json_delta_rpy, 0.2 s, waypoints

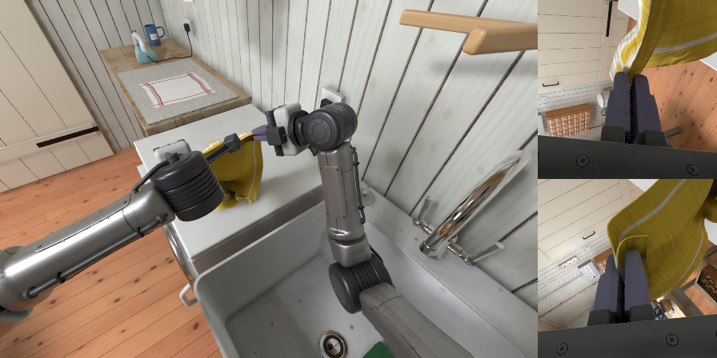R 658 -211 1118, 79 43 -45, -46 -7 -88, 3. L 635 -16 1115, 88 8 -46, -46 -8 -88, 3. Base. Head -25 45. Camera 234 -34 1435, 64 -29 -71, -42 -91 0

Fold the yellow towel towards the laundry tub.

{"right": {"position": {"x": -0.8, "y": 1.6, "z": 46.7}, "rotation": {"roll": 0.7, "pitch": -10.0, "yaw": -1.3}, "grip": 0.00}, "left": {"position": {"x": -10.6, "y": -0.4, "z": 49.7}, "rotation": {"roll": 1.7, "pitch": -9.6, "yaw": -0.1}, "grip": 0.00}, "head": {"pan": 0.1, "tilt": -0.1}}
